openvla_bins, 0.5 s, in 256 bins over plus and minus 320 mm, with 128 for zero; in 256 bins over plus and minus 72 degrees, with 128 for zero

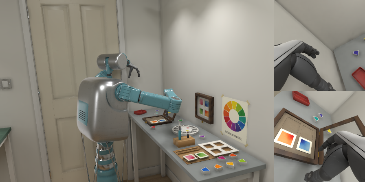R 246 189 1799, 5 98 18, 9 -19 98, 47, tips 15 4 125, 15 89 126, 6 44 74. L -27 -145 2145, 5 98 18, -82 15 -55, 96, tips 15 12 123, 21 -106 124, 4 -106 125. Base. Camera 622, -5 -98 -18

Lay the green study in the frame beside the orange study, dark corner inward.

144 123 82 131 190 139 127 128 128 128 128 128 128 128 128 128 128 128 128 128 128 128 255 128 128 128 128 128 128 128 128 128 128 128 128
